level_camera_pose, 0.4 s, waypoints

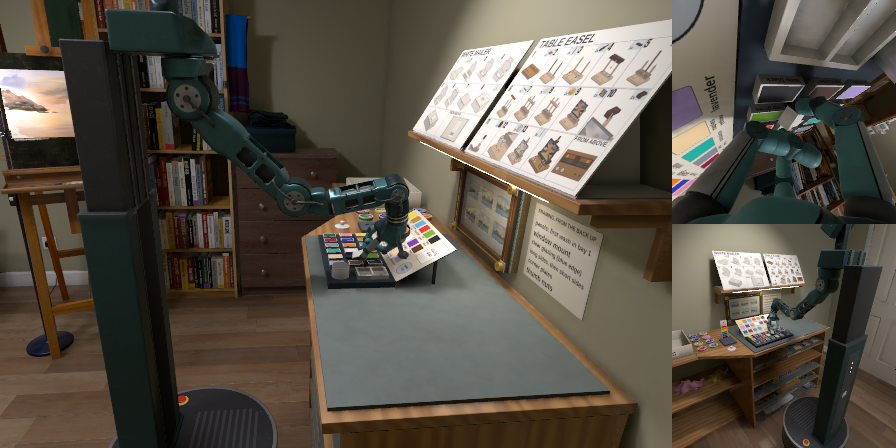R 114 491 1164, -48 80 36, -86 -52 1, 38, tips 0 30 106, 21 12 153, -24 14 152. Base. Camera 1361, 1 32 95, 100 -3 0
R528623541452580536414448501038t500500500i500500500m500500500 B500500500

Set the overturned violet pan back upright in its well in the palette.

R528623541452580536414448501020i495497499m506496500
